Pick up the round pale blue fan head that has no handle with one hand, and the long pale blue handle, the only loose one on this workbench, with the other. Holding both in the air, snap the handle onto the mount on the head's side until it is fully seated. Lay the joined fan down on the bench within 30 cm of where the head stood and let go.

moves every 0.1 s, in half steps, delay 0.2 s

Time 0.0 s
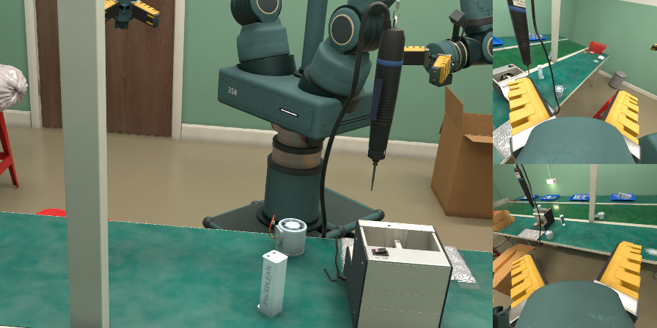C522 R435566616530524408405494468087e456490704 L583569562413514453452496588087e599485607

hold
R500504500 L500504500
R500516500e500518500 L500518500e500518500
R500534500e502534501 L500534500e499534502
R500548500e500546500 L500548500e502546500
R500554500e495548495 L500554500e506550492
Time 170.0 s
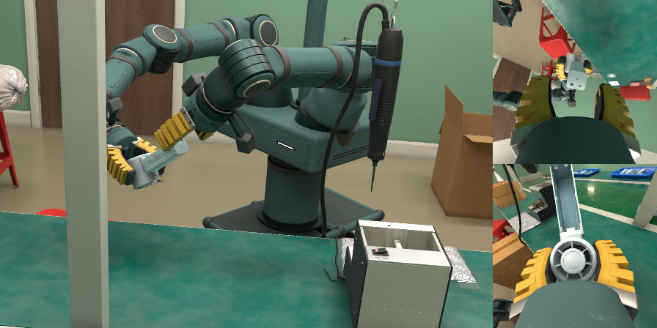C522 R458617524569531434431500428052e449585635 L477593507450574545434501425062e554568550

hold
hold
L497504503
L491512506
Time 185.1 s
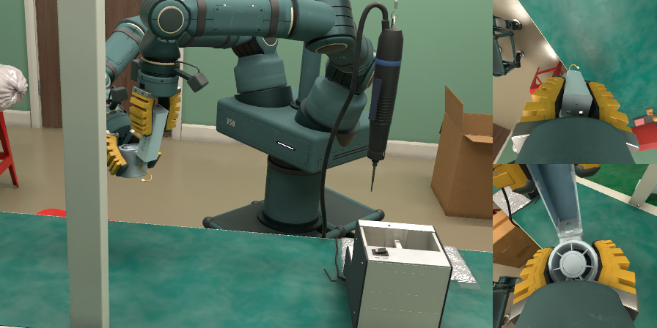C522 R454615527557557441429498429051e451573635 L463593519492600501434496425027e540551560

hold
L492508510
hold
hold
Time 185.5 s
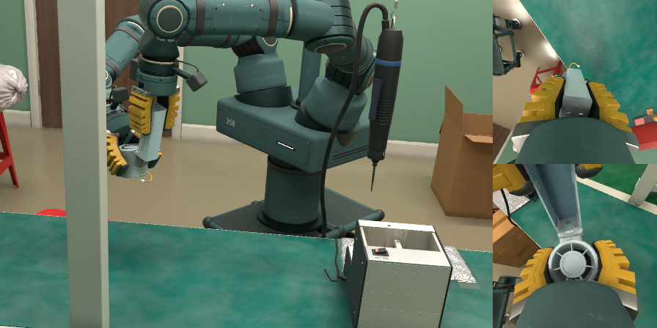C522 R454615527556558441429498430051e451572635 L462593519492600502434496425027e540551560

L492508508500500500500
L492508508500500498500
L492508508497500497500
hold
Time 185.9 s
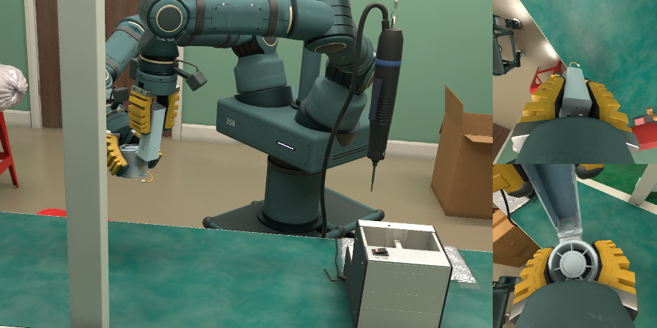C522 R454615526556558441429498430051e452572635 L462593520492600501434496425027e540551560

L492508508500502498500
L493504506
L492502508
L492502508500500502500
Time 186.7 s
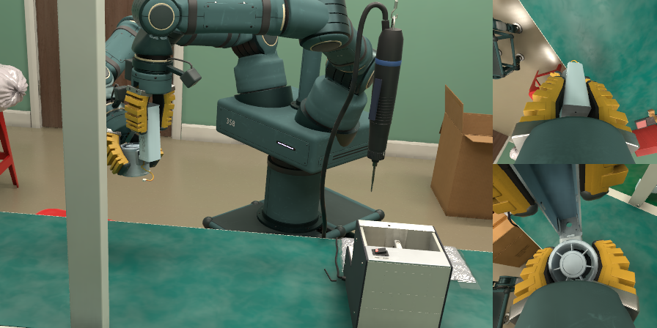C522 R455614526556558441429498430051e452572634 L460593521496600498434496425027e537550561

L500500500
L503498497
L507498494
L510498489
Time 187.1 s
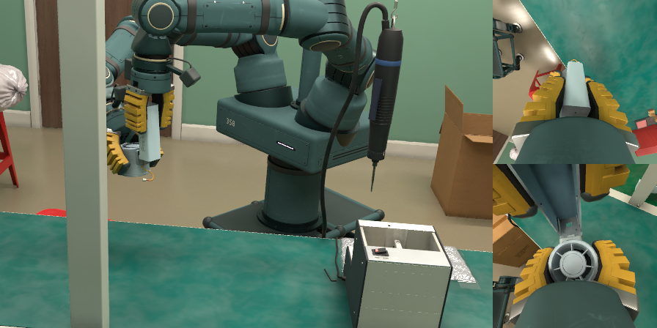C522 R455614526556558441429498430051e452572634 L460593522496600498434496425026e537550561

L510498489
L508496492
L505498495
hold
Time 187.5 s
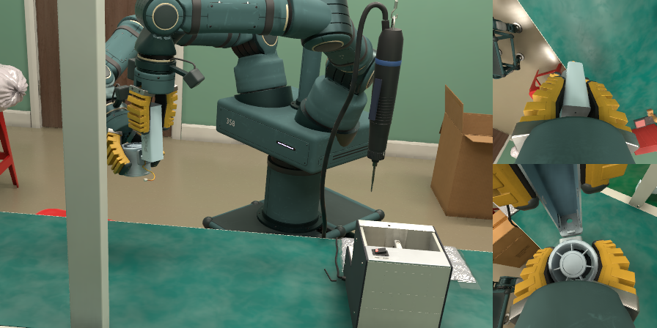C522 R456614526556558441429498430051e452572634 L462593520495600499434496425026e539550561

L500500500
hold
hold
hold
L507500494
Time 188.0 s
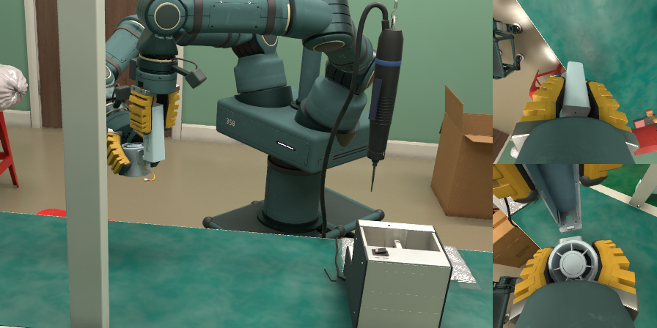C522 R456614526556558441429498430051e452572634 L463593519495600499434496425026e539550561

L517500486
L528500472
L537500464500502500500
L540506463502508500500
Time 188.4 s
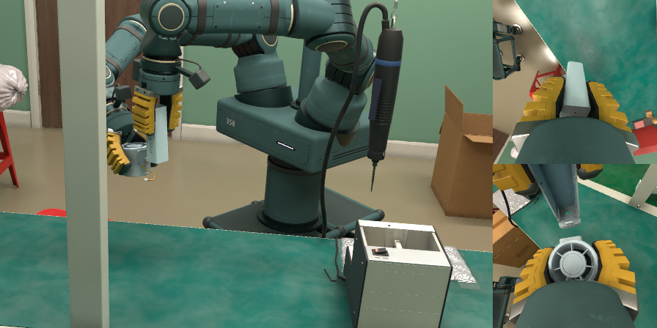C522 R456614526556558441429498430051e452572634 L464593518495600499434496425026e540550560

L539512468502514500500
R501500498497500497500 L535524473502524500500
R501500498494500493500 L530530478502532500500
R503502497491500488500 L526536481504534499500
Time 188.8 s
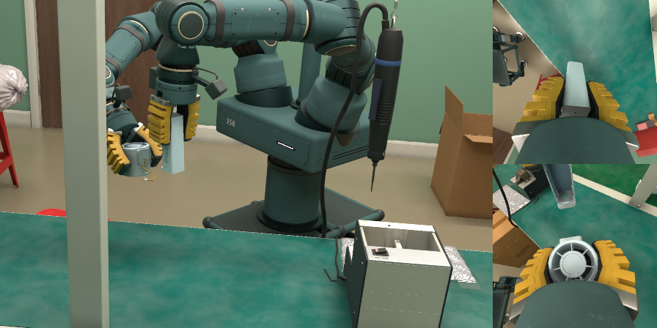C522 R456614526556558441429498430051e452572634 L473594510495600500428496430026e544551558

R505502497486500485500 L526536481504534501500
R505504497483500481500 L526538481504536501500
R507502496483500481500 L528536481502538500500
R507502496483500480500 L527536483502536500500
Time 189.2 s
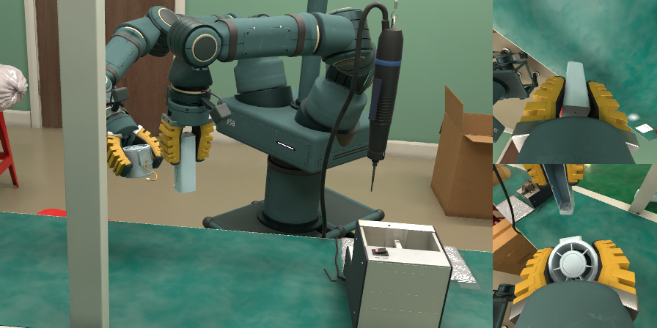C522 R457615525561548437429499430051e450575635 L479602506495600504413498451026e548556555

R507502496483500480500 L527536483504536499500
R505504497483502481500 L526536481504536499500
R505502497484502483500 L526536481504536499500
R504502499488500486500 L528536481504536499500
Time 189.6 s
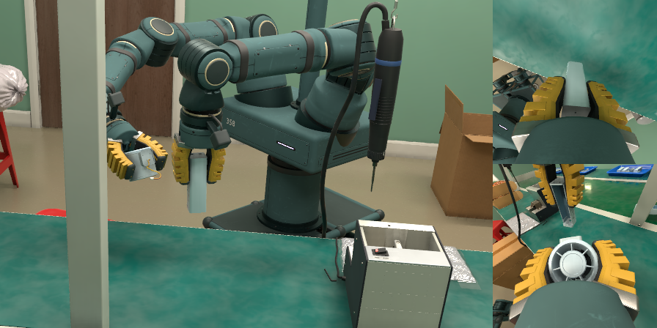C522 R458615524567531432429500430051e447582637 L484609502497600508403499476026e550560553

R504502499491500490500 L528536481504536499500
L526538481504536499500
L526536481502536501500
L527536483502536501500
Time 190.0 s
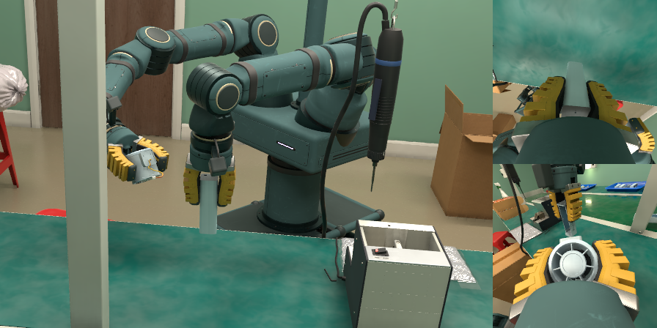C522 R459616524568520430428501430051e446587638 L490616498500599511400500499026e551566551

L523536484502532500500
L516540488504524499500
L508544492504516501500
L503542495504506501500
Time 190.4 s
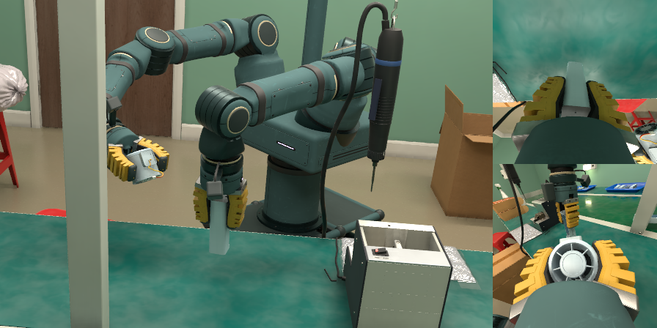C522 R459616524568519429428501431051e446588638 L495625494503599513404499526026e552571550

L500536500502500501500
R500500500 L498526500
L500518500
L500510500
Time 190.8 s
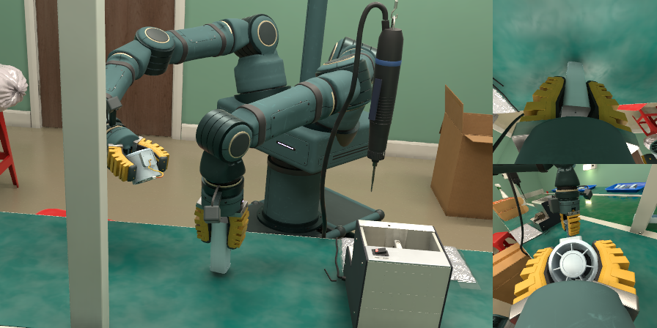C522 R459616524568519430428501430051e446588638 L496633494502599515405498531026e550577550

L500506500
L500506500502500500500
hold
hold
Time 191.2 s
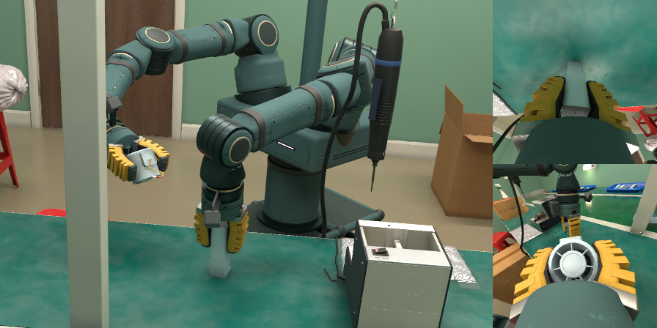C522 R459616524568519430428501430051e446588638 L496635494502599515405497530027e550578549

L500506500500500500539
hold
hold
hold
hold
